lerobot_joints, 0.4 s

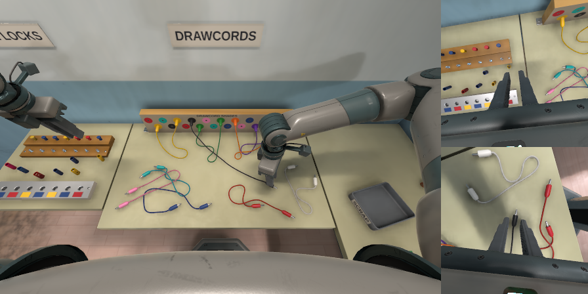R joints 82 35 -111 129 -105 85 35, 394 -187 53, -10 -19 -98, -88 47 0, 26. L joints 97 84 -99 123 -98 78 -140, 485 478 204, 21 0 -98, 0 -100 0, 20. Torso joints 799. Base. Head 0 56. Camera 125 3 666, 56 0 -83, 0 -100 0
{"right_j1.pos": 82.0, "right_j2.pos": 35.4, "right_j3.pos": -110.8, "right_j4.pos": 129.4, "right_j5.pos": -104.7, "right_j6.pos": 85.1, "right_j7.pos": 35.2, "right_grip.pos": 20, "left_j1.pos": 97.1, "left_j2.pos": 84.2, "left_j3.pos": -99.2, "left_j4.pos": 123.3, "left_j5.pos": -98.4, "left_j6.pos": 78.2, "left_j7.pos": -140.0, "left_grip.pos": 16, "t1.pos": 798.7, "forward.pos": 0.0, "left.pos": 0.0, "turn_left.pos": 0.0, "pan.pos": 0.0, "tilt.pos": 56.0}

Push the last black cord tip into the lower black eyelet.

{"right_j1.pos": 80.5, "right_j2.pos": 35.1, "right_j3.pos": -111.1, "right_j4.pos": 128.6, "right_j5.pos": -106.3, "right_j6.pos": 84.4, "right_j7.pos": 36.5, "right_grip.pos": 20, "left_j1.pos": 97.1, "left_j2.pos": 85.3, "left_j3.pos": -98.8, "left_j4.pos": 122.7, "left_j5.pos": -98.1, "left_j6.pos": 78.7, "left_j7.pos": -141.6, "left_grip.pos": 16, "t1.pos": 798.7, "forward.pos": -0.1, "left.pos": 0.0, "turn_left.pos": 0.0, "pan.pos": 0.0, "tilt.pos": 56.0}
